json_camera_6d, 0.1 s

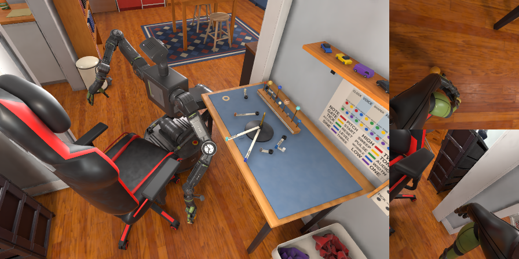R -656 -205 1456, 0 67 74, -74 50 -45, 96, tips 15 -12 123, 21 106 124, 4 106 125, -13 107 122, -28 104 102. L -34 587 1366, -27 95 -16, -44 -27 -86, 2, tips 15 -41 123, 23 -58 125, 5 -58 124, -10 -43 56, -22 -42 51. Base. Camera 1604, -1 -67 -74
{"right": {"position": [-0.656, -0.205, 1.456], "rotation": [0.670, 0.546, -0.503, -0.742, 0.497, -0.450], "gripper": 0.096, "thumb": [0.015, -0.012, 0.123], "index": [0.021, 0.106, 0.124], "middle": [0.004, 0.106, 0.125], "ring": [-0.013, 0.107, 0.122], "little": [-0.028, 0.104, 0.102]}, "left": {"position": [-0.034, 0.587, 1.366], "rotation": [0.858, 0.159, -0.489, -0.438, -0.272, -0.857], "gripper": 0.002, "thumb": [0.015, -0.041, 0.123], "index": [0.023, -0.058, 0.125], "middle": [0.005, -0.058, 0.124], "ring": [-0.010, -0.043, 0.056], "little": [-0.022, -0.042, 0.051]}, "base": [0.000, 0.000, 0.000]}

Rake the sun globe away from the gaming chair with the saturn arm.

{"right": {"position": [-0.656, -0.205, 1.456], "rotation": [0.670, 0.546, -0.503, -0.742, 0.497, -0.450], "gripper": 0.096, "thumb": [0.015, -0.012, 0.123], "index": [0.021, 0.106, 0.124], "middle": [0.004, 0.106, 0.125], "ring": [-0.013, 0.107, 0.122], "little": [-0.028, 0.104, 0.102]}, "left": {"position": [-0.034, 0.586, 1.368], "rotation": [0.862, 0.159, -0.481, -0.432, -0.263, -0.862], "gripper": 0.000, "thumb": [0.016, -0.062, 0.113], "index": [0.021, -0.046, 0.120], "middle": [0.005, -0.047, 0.119], "ring": [-0.010, -0.043, 0.056], "little": [-0.021, -0.042, 0.051]}, "base": [0.000, 0.000, 0.000]}
